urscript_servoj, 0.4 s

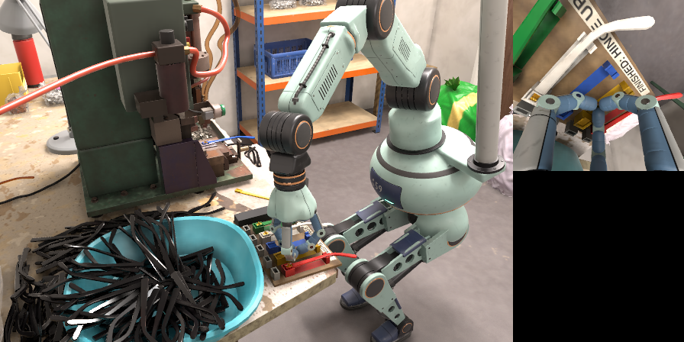R joints -29 32 77 2 54 -80, 513 317 11, -1 16 -99, -30 94 15, 5, tips 0 -11 132, 9 5 132, -9 5 132. Torso joints 51. Base. Camera 848 926 593, -34 -80 -49, -92 40 -3
servoj([-0.5077, 0.5664, 1.3497, 0.0365, 0.9500, -1.4048])
rq_move(246)
set_thumb([0.000, -0.011, 0.132])
set_index([0.009, 0.005, 0.132])
set_middle([-0.009, 0.005, 0.132])
set_torso([0.051])
set_base([0.000, 0.000, 0.0000])

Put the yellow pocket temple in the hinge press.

servoj([-0.5088, 0.5591, 1.3460, 0.0359, 0.9609, -1.4031])
rq_move(255)
set_thumb([0.000, -0.007, 0.130])
set_index([0.004, 0.002, 0.129])
set_middle([-0.004, 0.002, 0.129])
